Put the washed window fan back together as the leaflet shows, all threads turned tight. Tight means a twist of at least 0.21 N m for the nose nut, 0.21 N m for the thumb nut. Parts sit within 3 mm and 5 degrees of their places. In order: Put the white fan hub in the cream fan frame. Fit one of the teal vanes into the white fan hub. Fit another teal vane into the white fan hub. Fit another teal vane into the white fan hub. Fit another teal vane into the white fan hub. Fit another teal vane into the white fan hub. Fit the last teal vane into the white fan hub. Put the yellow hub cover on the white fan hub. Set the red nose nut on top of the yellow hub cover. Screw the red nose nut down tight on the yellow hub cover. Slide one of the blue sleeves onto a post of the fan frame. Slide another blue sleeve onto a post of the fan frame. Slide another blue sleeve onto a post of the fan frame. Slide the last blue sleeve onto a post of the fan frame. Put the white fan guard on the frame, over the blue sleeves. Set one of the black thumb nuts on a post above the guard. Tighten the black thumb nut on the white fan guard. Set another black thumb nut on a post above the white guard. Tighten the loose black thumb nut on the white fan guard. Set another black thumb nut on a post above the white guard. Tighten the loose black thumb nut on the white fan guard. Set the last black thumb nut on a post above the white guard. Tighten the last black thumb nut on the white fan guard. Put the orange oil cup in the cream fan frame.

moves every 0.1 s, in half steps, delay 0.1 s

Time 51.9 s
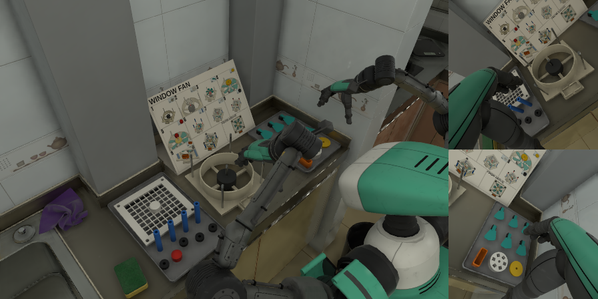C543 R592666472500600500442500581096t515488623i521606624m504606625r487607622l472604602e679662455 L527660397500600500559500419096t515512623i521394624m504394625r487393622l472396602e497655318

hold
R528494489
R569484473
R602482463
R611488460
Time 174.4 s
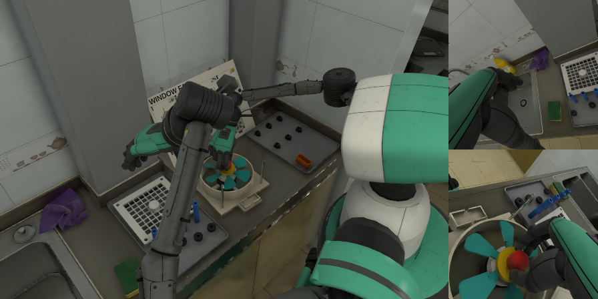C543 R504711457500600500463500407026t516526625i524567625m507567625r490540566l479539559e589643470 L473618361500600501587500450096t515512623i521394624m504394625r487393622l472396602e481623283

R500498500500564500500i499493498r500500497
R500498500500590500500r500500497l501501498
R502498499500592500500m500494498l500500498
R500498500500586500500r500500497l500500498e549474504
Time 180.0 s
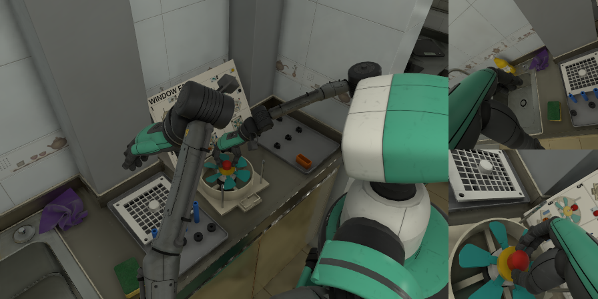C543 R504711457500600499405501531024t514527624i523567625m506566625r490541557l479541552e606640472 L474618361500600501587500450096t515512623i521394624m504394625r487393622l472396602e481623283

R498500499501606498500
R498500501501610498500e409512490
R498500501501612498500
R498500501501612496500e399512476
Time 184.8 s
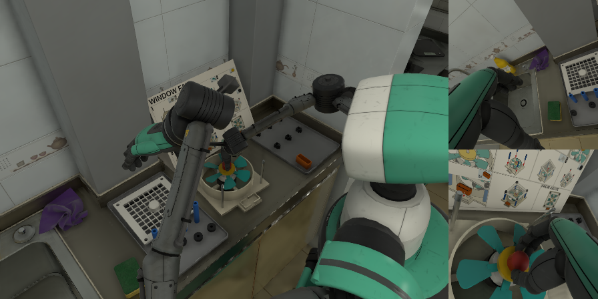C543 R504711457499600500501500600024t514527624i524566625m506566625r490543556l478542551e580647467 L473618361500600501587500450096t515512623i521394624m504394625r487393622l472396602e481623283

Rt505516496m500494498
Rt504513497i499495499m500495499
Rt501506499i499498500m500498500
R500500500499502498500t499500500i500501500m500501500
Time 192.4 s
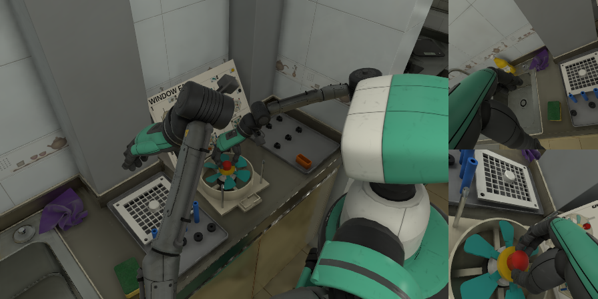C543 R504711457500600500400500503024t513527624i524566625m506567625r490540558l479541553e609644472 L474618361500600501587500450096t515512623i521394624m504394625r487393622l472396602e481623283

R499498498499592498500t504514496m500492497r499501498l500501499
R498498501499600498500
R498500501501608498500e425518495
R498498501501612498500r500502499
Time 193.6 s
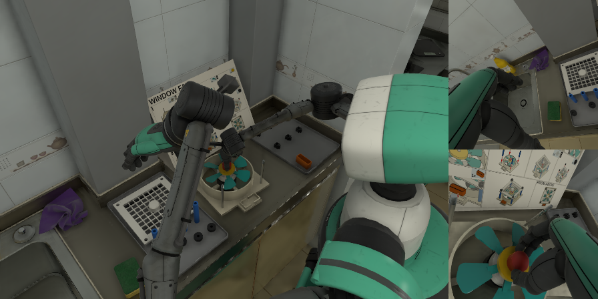C543 R504711457499600500504500600024t514527624i524566625m506566625r490543556l478542551e581653466 L474618361500600501587500450096t515512623i521394624m504394625r487393622l472396602e481623283

R498500501t499500500i500499500m500499500
R499500502499502498500t499499500i500501500m500501500
R500500500t500499500i500502500m500502500
R500500500499478498500t501499500i500503500m500503500
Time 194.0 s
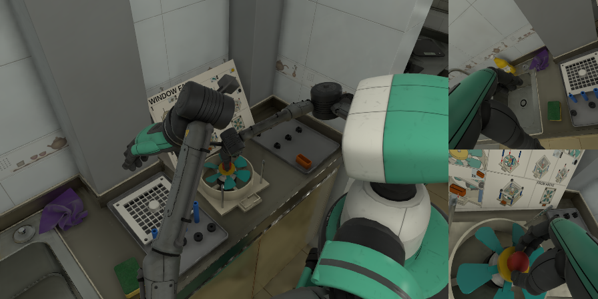C543 R504711457499600500505500600027t513524624i524566625m506567625r490543556l478542551e580653466 L474618361500600501587500450096t515512623i521394624m504394625r487393622l472396602e481623283

R500500500499434498500t501498500i500503500m500503500
R502498499500402500500e581472528
R504498499501392502500
R504498499501390502500
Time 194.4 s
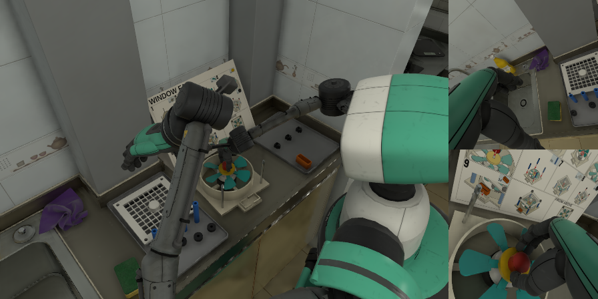C543 R503711457500600500465500594032t514523624i524570625m506570625r490543556l478542551e589650469 L473618361500600501587500450096t515512623i521394624m504394625r487393622l472396602e481623283

R504498499500388500500i500501500m500501500r500499502l500500503
R502498499500394500500t501500500r500498506l501498505
R501498502499404502500i500501500r500499504l500499503e542474502
R501498502499412502500i500501500r500499506l501498504
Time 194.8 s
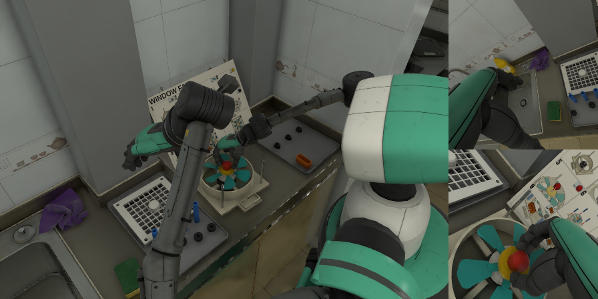C543 R504711457501600500406501533033t514522624i524571625m506571625r490541560l478541555e608644472 L474618361500600501587500450096t515512623i521394624m504394625r487393622l472396602e481623283

R501498504499420502500r500499505l500499504
R501500502499424502500l501499503
R499500504499424502500l500500502
R499500502500420500500r500500501
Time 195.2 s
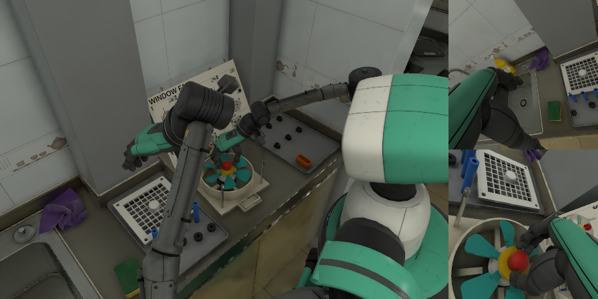C543 R504711457500600500403500475034t514522624i524571625m506571625r490540565l479539559e608644472 L474618361500600501587500450096t515512623i521394624m504394625r487393622l472396602e481623283

R498500501500414500500
R498498499501406502500t501505500i500496500m500495500e438514496
R499500498501398502500
R500498500499416502500t500505500i500496500m500495500
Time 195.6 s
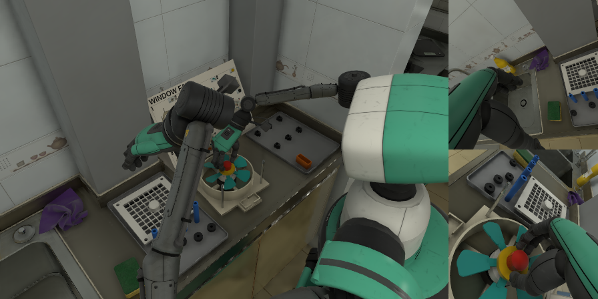C543 R504711457500600500438500421029t515525624i524570625m506569625r490540566l478539559e595647471 L474618361500600501587500450096t515512623i521394624m504394625r487393622l472396602e481623283

R500500500498458501500t500499500i500495500m500499500
Rt499501500i499500500
R502500499t500507499i499498500m500497499r500500499l501500499
R502500499502524499500t501513497i499496499m500494498r500500497l501500497
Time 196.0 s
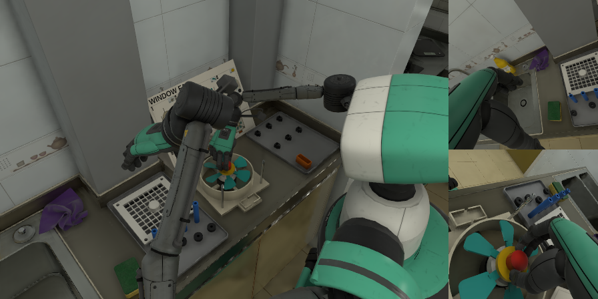C543 R504711457500600499463499407027t515525625i524568626m506567625r490540566l478539559e590648470 L474618361500600501587500450096t515512623i521394624m504394625r487393622l472396602e481623283

R500500500501566498500t501515496i500493498m500493497e555484510
R502498499499594498500r500500497l501500497
R502498499500596500500t502515496i499493498m500492498r500500497l501500498
R502498499501588502500l500500498
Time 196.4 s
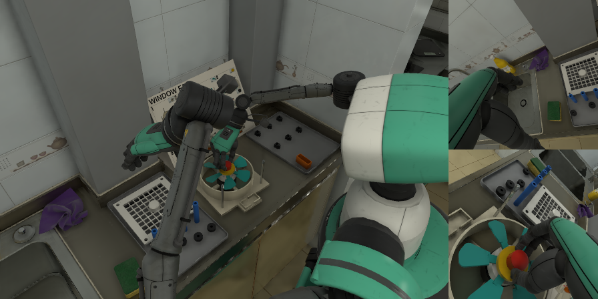C543 R504711457501600500423501436024t514527624i524567625m506567625r490540562l479539556e603645472 L474618361500600501587500450096t515512623i521394624m504394625r487393622l472396602e481623283

R501498498501582502500r500500497l500500498
R499498498498578501500l500500498
R499498496498576499500r500501497l500501498
R501498496499578498500
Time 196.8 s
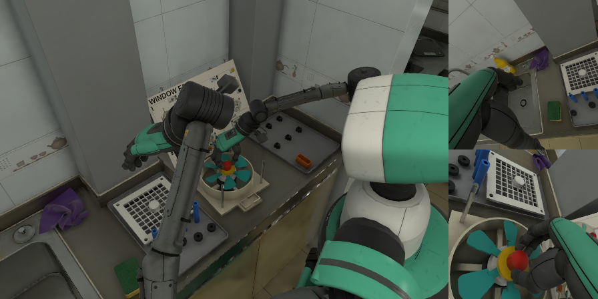C543 R504711457501600499401501490024t514527624i524567625m507566625r490540559l479540554e609643472 L474618361500600501587500450096t515512623i521394624m504394625r487393622l472396602e481623283

R499498496502582499500
R499498498502590499500t505515496m499492497r499501498l500501499
R499498498500600500500
R498500499499608498500e424516496
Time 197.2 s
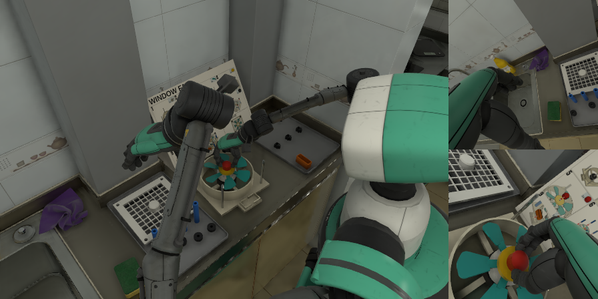C543 R504711457500600499413500550024t514527624i524567625m506566625r490541557l478541552e604646472 L474618361500600501587500450096t515512623i521394624m504394625r487393622l472396602e481623283

R498498499501610498500r500502499l500501499
R498498501501610496500
R498500501501610496500e400524472
R498500501501588498500t502508498i499497499m500497499r500499500
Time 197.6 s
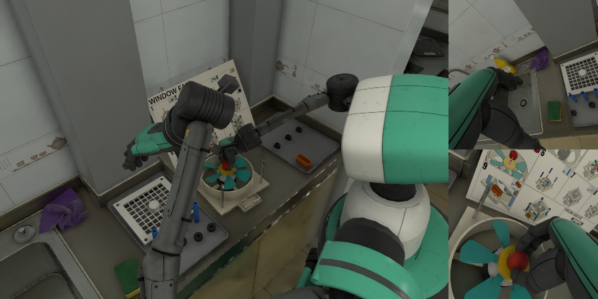C543 R504711457499600499466501594024t515527624i524566625m506565625r490543556l478542551e590649470 L474618361500600501587500450096t515512623i521394624m504394625r487393622l472396602e481623284

R498498501501546498500t500501500i500501500m500501500
Rt500499500m500501500
Rt501499500i500502500m500502500
R500500500500478500500t501499500i500503500m500502500
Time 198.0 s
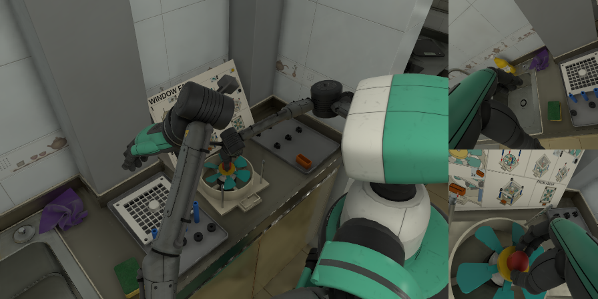C543 R504711457500600500505500600027t514525625i524567625m506567625r490542556l478542551e580651466 L474618361500600501587500450096t515512623i521394624m504394625r487393622l472396602e481623283

R500500500500434500500t501498500i500503500m500503500e552482520
R502498499502402499500m500503500
R502498499502390501500t500498500m500502500
R504498499501390502500r500500502l500499501e593476516
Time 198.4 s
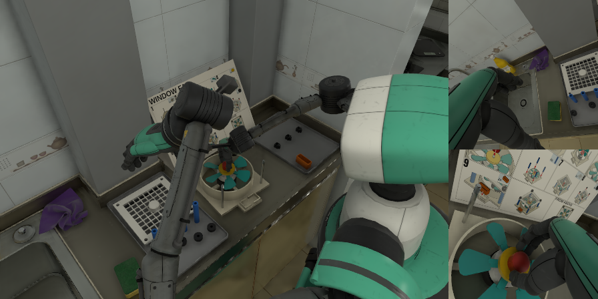C543 R504711457500600500456500590032t515523625i524570625m506570625r490542556l478542551e594648471 L473618361500600501587500450096t515512623i521394624m504394625r487393622l472396602e481623283

R502498499501390502500m500501500r500499504l501497503
R500498500499396502500i500501500r500498507l501497504
R502498499499406502500r500499506l501499505e544480501
R501498502501414502500m501500500l500500504
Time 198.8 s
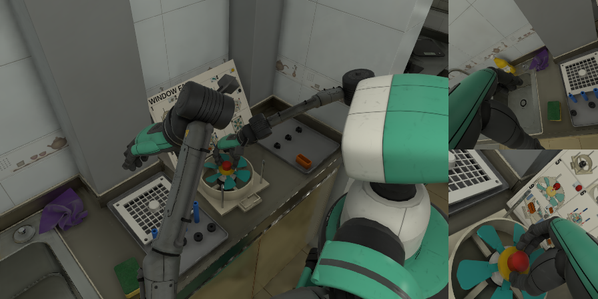C543 R504711457501600500409501541034t515522625i524571625m506571625r490541560l478539554e606644472 L474618361500600501587500450096t515512623i521394624m504394625r487393622l472396602e481623283

R501498502501420502500r500500502l500499503
R499498502499424502500r500500502l500500502
R499498504498424501500r500500502l501500502
R499500502500420500500
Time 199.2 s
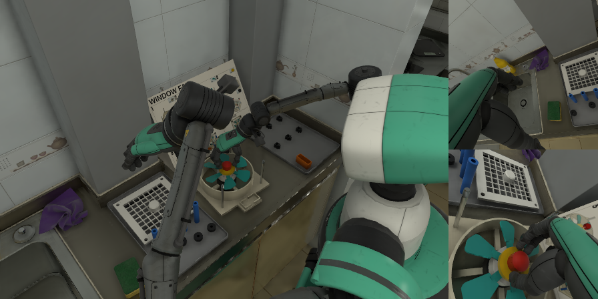C543 R504711457501600500401501483034t515522625i524571625m507572625r490540564l478539558e608642472 L474618361500600501587500450096t515512623i521394624m504394625r487393622l472396602e481623283

R500500500501414502500
R500500500501408502500t500506500i500496500m500495500
R500500500501400502500
R499500498498414501500t500506500i500496500m500495500
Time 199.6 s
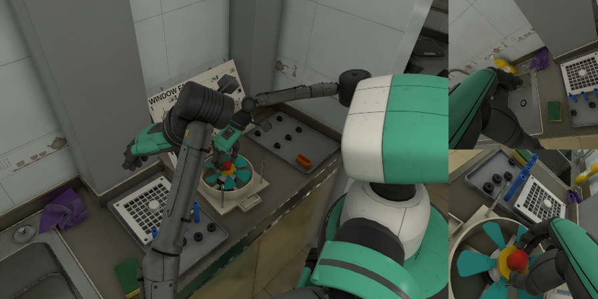C543 R504711458501600501430501429032t515523625i524571625m507571625r490540566l479539559e600646472 L474618361500600501587500450096t515512623i521394624m504394625r487393622l472396602e481623283

R499500498498452501500t500502500i500501500m499500500
Rt500506499i500499500m500498499
Rt500512497i499496499m500496498r500500497l500500498
R502500499502522499500t500516496i499493499m500493498
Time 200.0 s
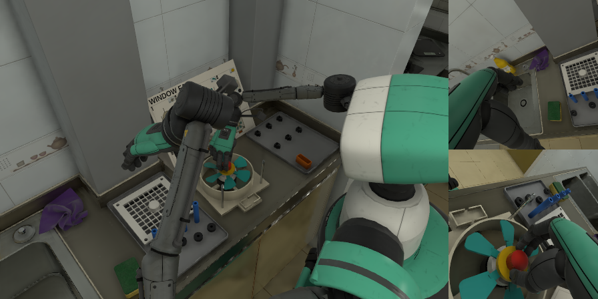C543 R504711457500600499463499407026t516527625i524569625m506568625r490540566l479539559e590648470 L474618361500600501587500450096t515512623i521394624m504394625r487393622l472396602e481623283

R500500500501564498500t500514496i499494499r500500497l501500497e555482510
R499498498500592500500t501513496r500500497l501501497
R499498498500594500500t501510497i499496499m500495498
R500498500500588500500t501511497r500500497l500500498
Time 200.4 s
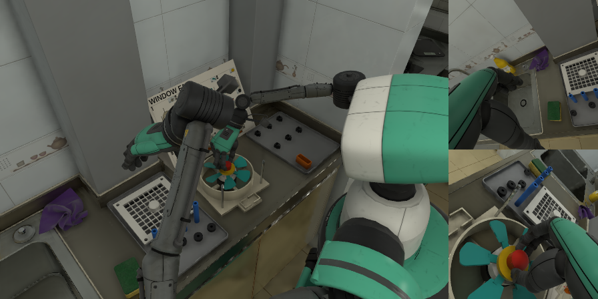C543 R504711457501600500425501434024t514527624i524567625m506567625r490540562l479540556e603645472 L474617361500600501587500450096t515512623i521394624m504394625r487393622l472396602e481623283

R499498498500584500500t502513497m500494498r500500497l500500498
R499498498498580501500t502515496i499495499m500493498l500500498
R499498498498576501500r500501497l500501498
R499498498500578500500
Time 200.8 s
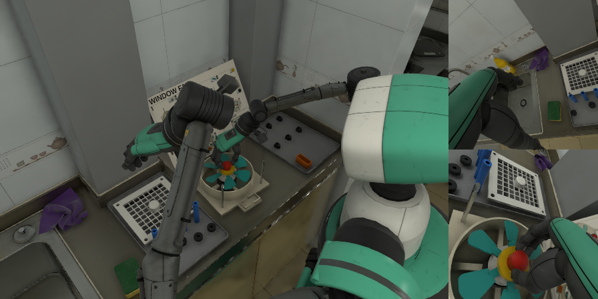C543 R504711457501600500401501488024t514527624i523567625m506567625r490540559l479540553e609643472 L474618361500600501587500450096t515512623i521394624m504394625r487393622l472396602e481623283

R499498498499582498500t503515496l500501499
R498498499499590498500r499501499l500501499
R498498499499600498500
R498498501501608498500e425516495
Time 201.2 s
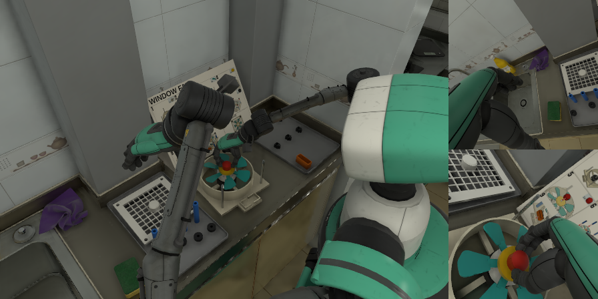C543 R504711457500600499412501548024t513527624i523567625m506567625r490542557l478541551e604645472 L474618361500600501587500450096t515512623i521394624m504394625r487393622l472396602e481623283

R498500501501610498500t504515496r500501499
R498500501501612498500
R499500502501612496500e398518474
R499500502501592496500
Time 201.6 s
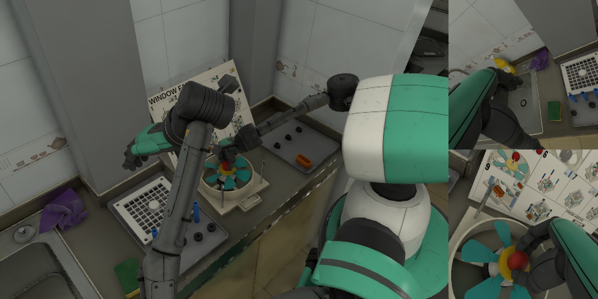C543 R504711457499600499464500593024t514527624i523567625m506567625r490542556l478541551e591649470 L474617361500600501587500450096t515512623i521394624m504394625r487393622l472396602e481623283

R498498501501548496500
R501498502499516498500
hold
hold
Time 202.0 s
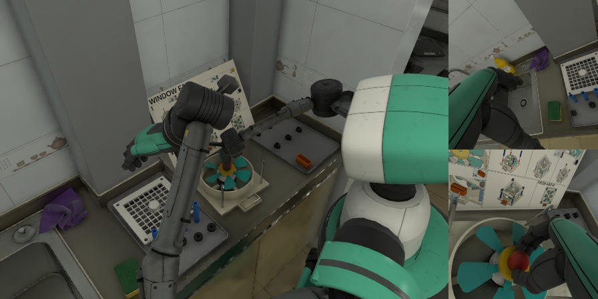C543 R504711457499600500504500600024t514527624i523567625m506567625r490543556l478541551e580650467 L474618361500600501587500450096t515512623i521394624m504394625r487393622l472396602e481623283

Rt502509498i500497499m500496499
R499500502t500501500i500499500m500499500
Rt500499500i500501500m500501500
R500500500499494498500t500499500i500502500m500502500
R500500500499458498500t500499500i500503500m500503500
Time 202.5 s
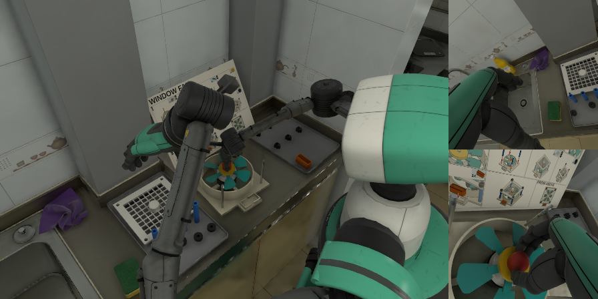C543 R504711457499600500504500600027t513525625i523567625m506567625r490543556l478541551e580650467 L474618361500600501587500450096t515512623i521394624m504394625r487393622l472396602e481623283

R502500499499416498500t500498500i500503500m500503500
R504498499500394500500t500497500m500503500
R504498499501390502500t500498499m500502500e594474520
R504500499501390502500t501499500i500501500r500500503l500499502
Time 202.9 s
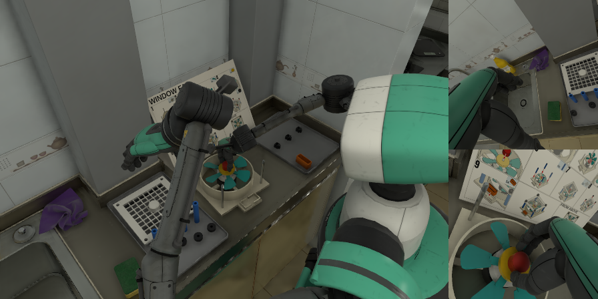C543 R504711457500600500447501585033t513522625i523570625m506571625r490543556l478541551e596647471 L474618361500600501587500450096t515512623i521394624m504394625r487393622l472396602e481623283

R502498499501392502500r500499504l501498505
R502498499500400500500r500498507l500499504
R501498502501412502500t501500500e532478501
R499500504499418502500r500500503l500500502
